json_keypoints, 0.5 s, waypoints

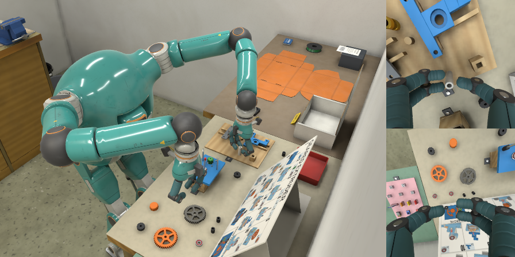R 560 -209 1053, -1 0 -100, 0 100 0, 18, tips 0 -18 129, 12 17 130, -12 17 130. L 503 197 877, 1 0 -100, 92 -40 1, 18, tips 0 18 129, 12 -17 130, -12 -17 131. Base. Camera 937 -683 1783, -46 62 -64, 80 61 1
{"right": {"points": [560.7, -209.0, 1173.2, 559.7, -227.6, 1053.2, 559.8, -189.7, 1053.3], "thumb": [0.0, -18.1, 129.4], "index": [11.5, 16.9, 130.4], "middle": [-11.5, 16.9, 130.4]}, "left": {"points": [501.8, 197.4, 997.2, 519.9, 189.4, 877.3, 485.2, 204.4, 877.1], "thumb": [0.0, 18.1, 129.3], "index": [11.5, -16.8, 130.3], "middle": [-11.5, -16.8, 130.5]}, "base": [0.0, 0.0, 0.000]}

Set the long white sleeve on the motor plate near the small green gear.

{"right": {"points": [560.7, -209.1, 1173.3, 559.7, -227.6, 1053.2, 559.7, -189.8, 1053.3], "thumb": [0.0, -17.8, 129.3], "index": [11.5, 17.2, 130.5], "middle": [-11.5, 17.2, 130.5]}, "left": {"points": [501.6, 197.4, 994.9, 514.5, 191.7, 875.0, 490.5, 202.1, 874.8], "thumb": [0.0, 11.1, 129.4], "index": [11.5, -11.3, 130.3], "middle": [-11.5, -11.8, 130.5]}, "base": [-0.1, 0.1, 0.000]}
